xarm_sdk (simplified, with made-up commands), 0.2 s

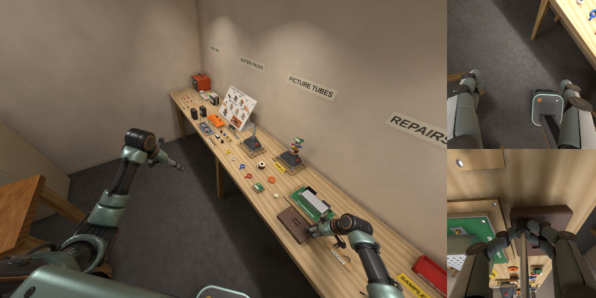R 483 -365 53, 26 22 -94, -65 76 0, 16, tips 0 -16 144, 12 17 146, -12 16 146. L 538 366 302, 31 2 -95, -1 -100 -3, 126, tips 0 75 145, 12 -74 147, -12 -74 147. Base. Head 11 43. Camera 135 15 853, 71 13 -69, 18 -98 0
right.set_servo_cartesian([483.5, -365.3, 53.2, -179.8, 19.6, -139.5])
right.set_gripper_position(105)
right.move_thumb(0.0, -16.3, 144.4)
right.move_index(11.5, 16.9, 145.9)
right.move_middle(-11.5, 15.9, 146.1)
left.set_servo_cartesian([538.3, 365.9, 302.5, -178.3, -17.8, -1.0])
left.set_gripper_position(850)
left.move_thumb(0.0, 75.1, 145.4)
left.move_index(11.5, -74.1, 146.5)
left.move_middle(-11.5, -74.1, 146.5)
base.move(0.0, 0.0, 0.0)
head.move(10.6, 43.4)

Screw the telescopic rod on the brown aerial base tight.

right.set_servo_cartesian([483.7, -365.5, 53.3, -179.9, 19.6, -141.8])
right.set_gripper_position(4)
right.move_thumb(0.0, 0.8, 136.7)
right.move_index(11.5, 3.7, 140.6)
right.move_middle(-11.5, 3.6, 141.1)
left.set_servo_cartesian([538.1, 365.9, 302.6, -178.3, -17.8, -1.0])
